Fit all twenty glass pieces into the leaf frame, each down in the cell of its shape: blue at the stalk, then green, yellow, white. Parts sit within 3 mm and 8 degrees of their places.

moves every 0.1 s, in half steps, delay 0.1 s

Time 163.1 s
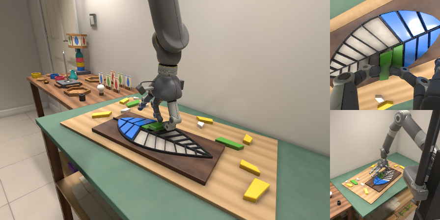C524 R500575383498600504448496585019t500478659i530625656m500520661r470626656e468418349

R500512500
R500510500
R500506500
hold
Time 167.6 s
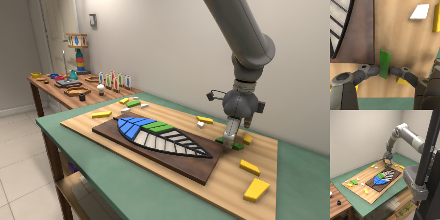C524 R557581371502600503553496585024t500475658i530625657m500523660r470622659e484447346

R500506500
hold
hold
Rt500504501m500495500r500502498
hold
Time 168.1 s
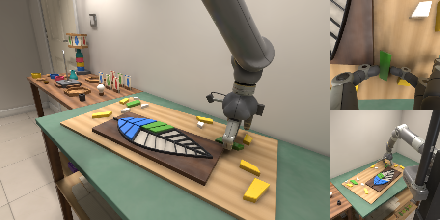C524 R557582371502600503553496584024t500476657i530625657m500523660r470622659e484449346

Rm500495500
Rt500499500m500499499r500503497
Rt500503498i500497502m500492496r500502498
Rt500508495i500494505m500485492r500498501
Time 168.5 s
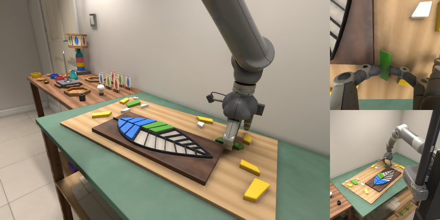C524 R557582371502600503553496585019t500478658i530625657m500520661r470621660e484449346

Rt500511494i500493506m500481489r500495504
Ri500492506r500493505
R500498500t500512494i500492506m500480489r500495504
R500490500i500492506r500497502
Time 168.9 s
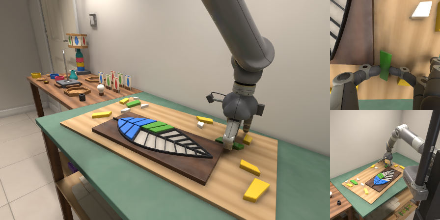C524 R557582371502600503553496585019t500478658i530617663m500520660r470612667e484449346

R500478500i500492505
R500464500t500509495i500492505m500485493r500499500
R494458497500496500500t500506497i500492505m500491496
R486458498500488500500t500507496i500492505m500490495
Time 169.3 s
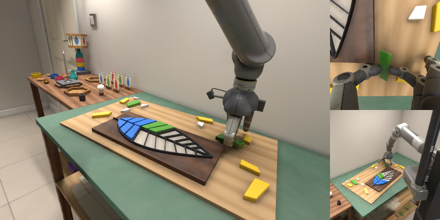C524 R557578371502600504553496585019t500477659i530607670m500519660r470605672e483445346

R472462498500472500500t500508496i500492504m500488494
R452468496500454500500t500509495i500496502m500486493
R435476493500440500500t500510494i500497501m500484491e483436486
R422482492500430500500t500511493i500497501m500482490e483438483
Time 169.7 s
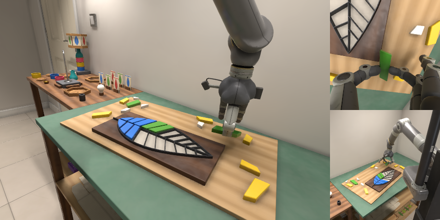C524 R550570371502600504534495594019t500477659i530598675m500519661r470602674e481433344

R415490494499424501500t500513493m500480489
R415496494499422501500i500498501
R415498494499422501500
R416498492499422501500
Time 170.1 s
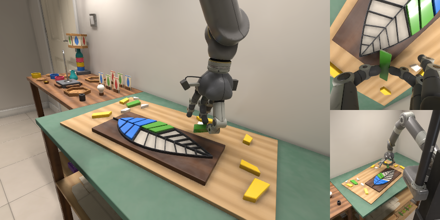C524 R530567369499600504470496595019t500477659i530595676m500519661r470601674e477418338

R415500494500422500500
R415504494501424501500
R416506495500424503500
R418510494499424501500
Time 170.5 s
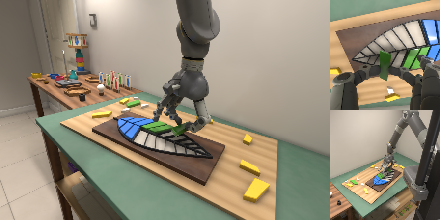C524 R511568367497600504421495561018t500477659i530595676m500519660r470601674e475412334

R421516494500428500500e488492510
R428520495500436500500e489498514
R445518494499450501500
R465514497499468501500
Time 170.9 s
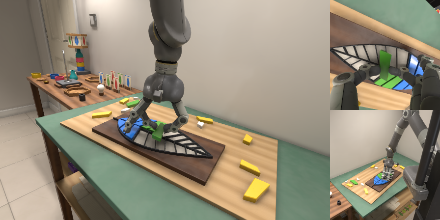C524 R494571366496600501401496512018t500477659i530595676m500519660r470601674e473411336

R482508499499484501500
R492504500
hold
hold
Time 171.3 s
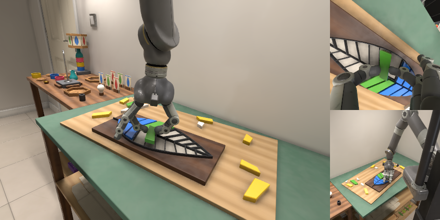C524 R490573366495600500400495500018t500477659i530595676m500519660r470601674e473412337

R501498499500500500500
Rt500513492i500512494m500481489r500505497
hold
R500500500i500511494
Ri500511493r500505497
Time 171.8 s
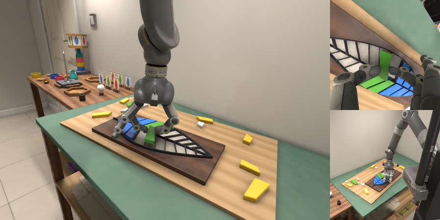C524 R490573366495600500400495500019t500477659i530603672m500519660r470603673e473412337

Ri500511493
Ri500511492r500504497
Ri500508493r500504497
Ri500504497r500504497
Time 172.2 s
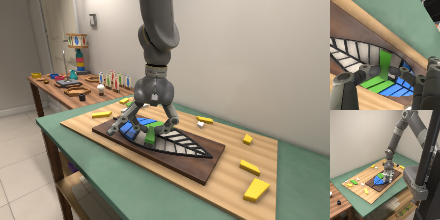C524 R490573366495600500400495500019t500477659i530617663m500519660r470607671e473412337

hold
hold
R500504500501500499500
R501508501
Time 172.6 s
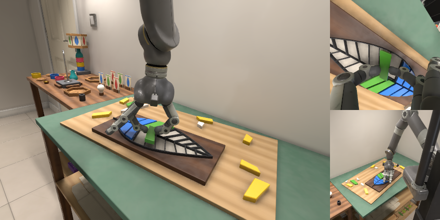C524 R490573366496600500400496500019t500477659i530619662m500519660r470606671e473412337

R501510501500502500500
R501510501
R500510500
R500508500
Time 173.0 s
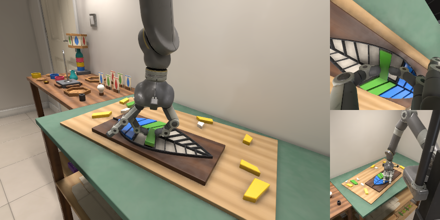C524 R490576366496600500400496501019t500477659i530619662m500519660r470606671e473414338

R500506500
R500506500
hold
Ri500504496
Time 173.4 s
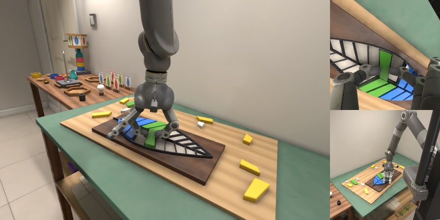C524 R490577366496600500400496501019t500477659i530619662m500519660r470607671e474415338

Rr500505497
hold
Rt500510494i500503497m500485492r500503498
Rt500503498i500502499m500495498r500499501
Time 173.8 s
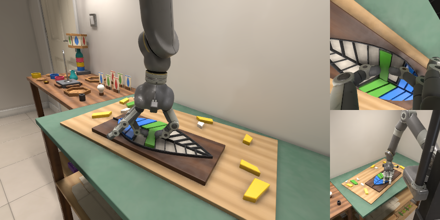C524 R490577366496600500400496501019t500477659i530619662m500519660r470611668e474415338

Rt500499500i500501499m500501500r500497502
Rt500498500m500502500r500497502
Rt500496500m500504500
Rt500494500i500503498m500507500r500505496
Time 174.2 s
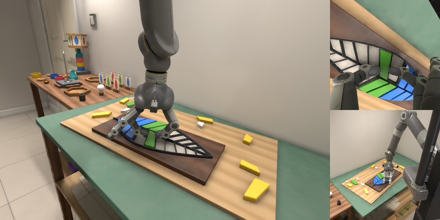C524 R491577366496600500400496501022t500476658i530619662m500521661r470608670e474415339

Ri500504497r500511492
Rt500497500i500504497r500511492
Rt500499500i500503498r500510492
Rr500506494
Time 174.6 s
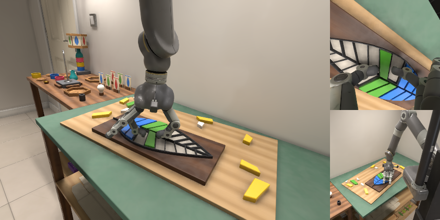C524 R491577366496600500400496501031t500472658i530623659m500526661r470618663e474415339

Rr500505496
R500492500i500501499r500503497
R499482501r500505496
R495474511500502500500
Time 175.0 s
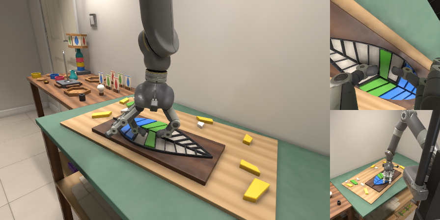C524 R491576366496600500400496501032t500471658i530623658m500526661r470621660e474414338

R491468524500506500500m500499499r500503497
R483464550500512500500i500502498
R475468573500518500500
R470480590499522499500
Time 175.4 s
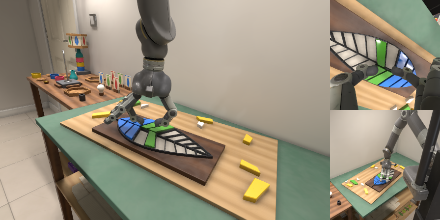C524 R488569374496600501400496508031t500471658i530623658m500526660r470625657e469410339

R466494600500524497500e448510566
R463500606500526497500e448518569
R463500606499526499500e451524564
R465500607500524500500e449526559
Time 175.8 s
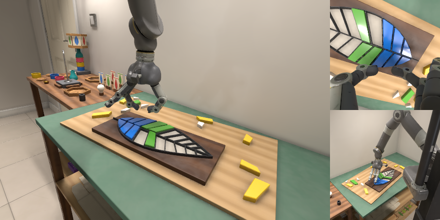C524 R480567397498600501404497527031t500471658i530623659m500526660r470625657e459411352

R465500604501524499500e449530557
R465500604500526497500
R465504604500526497500
R466510606500524497500
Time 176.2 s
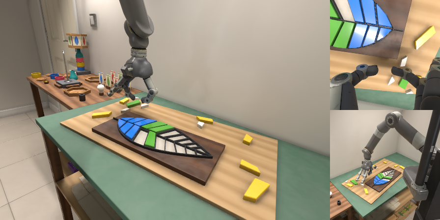C524 R471568423499600500412499548031t500471658i530623659m500526660r470625657e445421368

R465512604501524499500
R469516594501522499500
R472518579501518499500
R482516554500512500500
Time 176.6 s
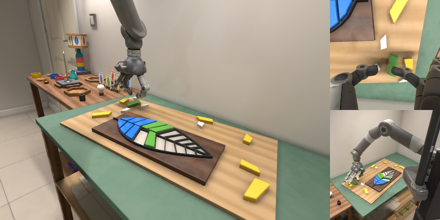C524 R464571443500600500421500561031t500471658i530623659m500526660r470625657e438431376

R491510533501508499500
R498504514
R497502503
R500500500
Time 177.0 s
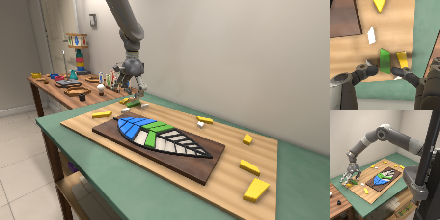C524 R462573449501600500424500566031t500471658i530623659m500526660r470625657e435438380

hold
hold
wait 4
R499506499499502501500
R499514499
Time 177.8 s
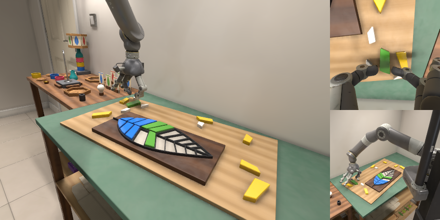C524 R462573449501600500424500565031t500471658i530623659m500526660r470625657e435438380

R499522499
R499524499
R499528499
R500526500
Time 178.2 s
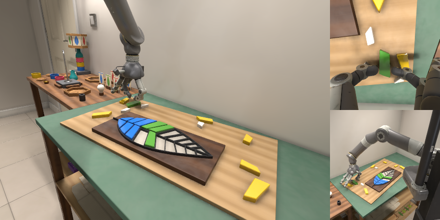C524 R462577449500600500425500566031t500471658i530623659m500526660r470625657e435442381

R500522500
R500514500
R500506500
hold
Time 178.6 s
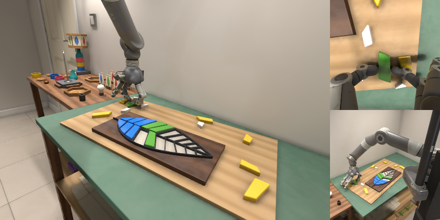C524 R462582449500600500425500566031t500471658i530623659m500526660r470625657e436446382

hold
Rt500504499i500502498m500496500
Rt500505499m500495500
hold
Rt500499500m500499500
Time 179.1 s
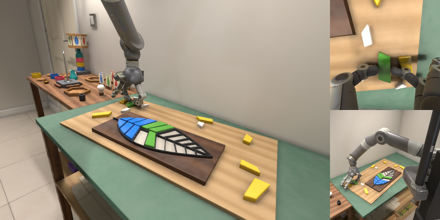C524 R462582449500600500425500566026t500474658i530622659m500523660r470625657e436446382

Rt500503498i500501499m500493497r500497503
Rt500507496i500498502m500486493r500493506
Rt500511494i500494505m500481490r500493506
R500492497i500492506r500492506
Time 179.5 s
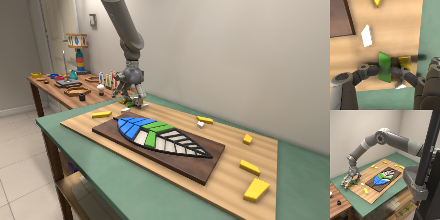C524 R462582449500600500425500566026t500474658i530620661m500522660r470621661e436446382

R501484499t500512494i500492506m500480490r500492506
R500470500t500513494i500494504r500492506e490478499
R500462497500502500500i500498501r500492505
R501458490500510500500r500492505
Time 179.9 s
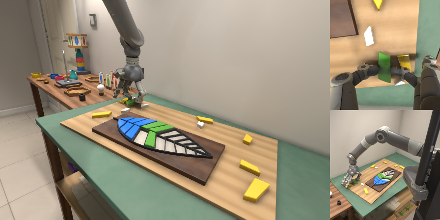C524 R462577449500600500425500566025t500474659i530606672m500522660r470610668e434441381

R507458479500520500500i500503498r500492505
R512464459500538500500r500492505
R517472439499558501500
R521478423500572503500
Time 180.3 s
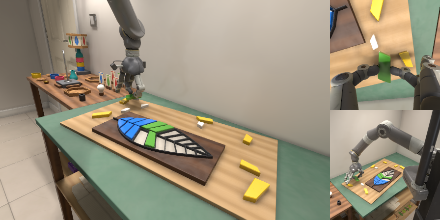C524 R464569442500600500442500582025t500474659i530605672m500522660r470602674e433432379

R523480414501580501500
R524488410500582500500
R520496412500582500500e487464485
R522500413500584500500e487470488
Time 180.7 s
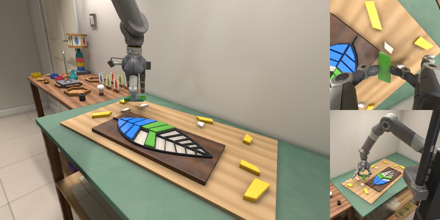C524 R469566421500600502508498600025t500474659i530605672m500522660r470600675e432418372

R523500412500584500500e493474487
R523498412500582500500
R523500412499582499500
R522502413499582499500
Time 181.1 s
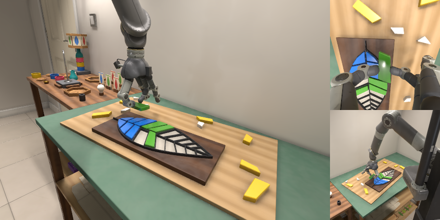C524 R474566403501600503561497579025t500474659i530606672m500522660r470599675e432414370

R520504412500582500500
R522508410500582500500
R522516413499580499500
R521520423499574499500e513510501
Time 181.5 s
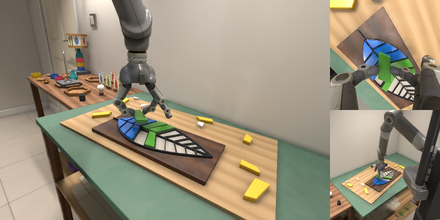C524 R480568381503600501598497518025t500474659i530606672m500522660r470599675e435411367

R517522433499562499500
R513518452499544499500
R508512471499526499500
R501506487499512499500
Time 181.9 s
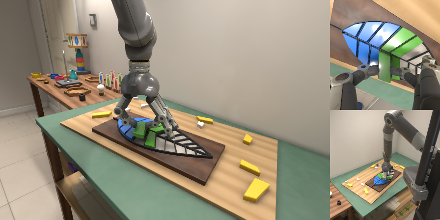C524 R482572371504600499599496483025t500474659i530606672m500522660r470599675e438413367

hold
R500500500
hold
Rt500513493i500504497r500506496
Rr500511493
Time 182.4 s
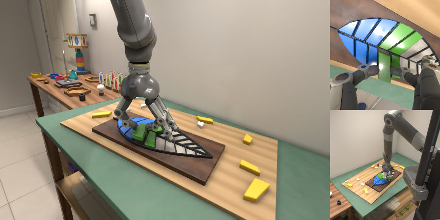C524 R483573370504600498598496481025t500474659i530606672m500522660r470600675e438414367

Rr500511493
Rr500511493
Rr500511492
Ri500505497r500510492
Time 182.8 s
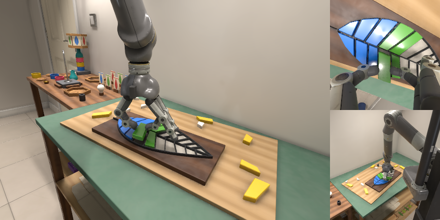C524 R482573370504600498598495481025t500474659i530605672m500522660r470611667e438414367

Rr500510492
Rr500508493
hold
hold
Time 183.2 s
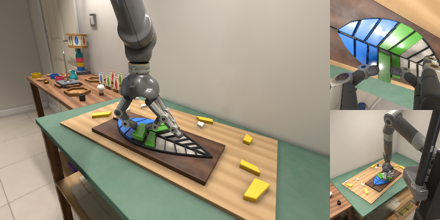C524 R482573370504600498598495481025t500474659i530609670m500522660r470625657e438414367

R500502500501500501500
R501508501
R501512501501498501500
R501512501500498503500
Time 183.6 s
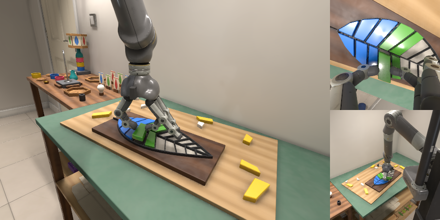C524 R483574370504600499598496481025t500474659i530609670m500522660r470622659e441415367

R500510500
R500508500
R500508500
R500506500
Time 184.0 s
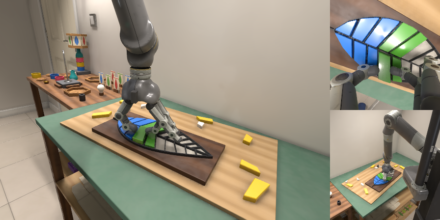C524 R483577370502600499598497482025t500474659i530609670m500522660r470622659e442417368

hold
hold
hold
Rt500507497i500502498m500490496r500502498
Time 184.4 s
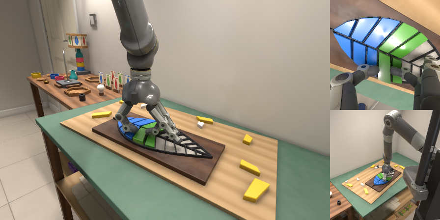C524 R483577370503600499598497482025t500474659i530609670m500522660r470622659e442417368

Rt500499500i500501500m500499500r500501500
Rt500498500m500501500
Rt500497500i500501499m500503500r500501499
Rt500497500i500503498m500504500r500500501
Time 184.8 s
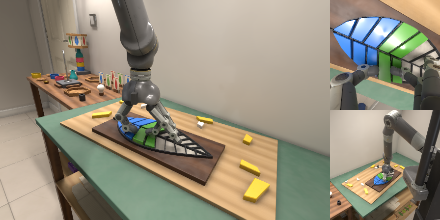C524 R483577370502600499598497482026t500473658i530608670m500523661r470621660e442417368

Rt500499500i500509494r500502499
Ri500511491m500501499
Ri500510492r500502498
R500496500i500508493
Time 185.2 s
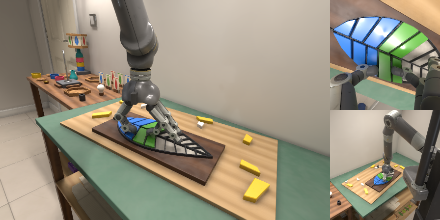C524 R483577370502600499598497482031t500472658i530619662m500526660r470623658e442417368

R500488500
R507478501i500503497
R518470501501502499500
R541466503501506499500
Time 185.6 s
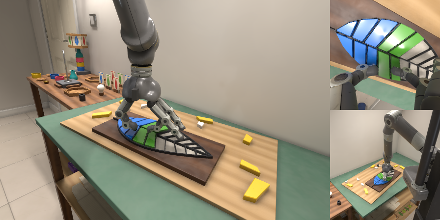C524 R484573371503600500598497481031t500472658i530624657m500526660r470624657e440414366

R569464505500508500500
R592474507501512501500
R608488508503514500500e537534505
R616498508503514497500
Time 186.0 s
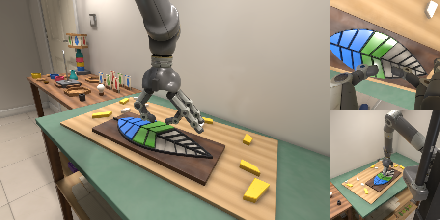C524 R500567372503600500596497474031t500472658i530624657m500526660r470624657e442415366

R618500510503516497500
R619500508503516497500
R619500508503514497500
R618500510503514497500
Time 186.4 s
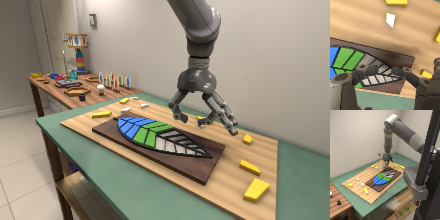C524 R527567374504600501593497462031t500472658i530624657m500526660r470624657e453426367

R618502510504516496500
R616504508504516496500e557570480
R613510508504514496500e560580474
R606514510504512496500e561584467
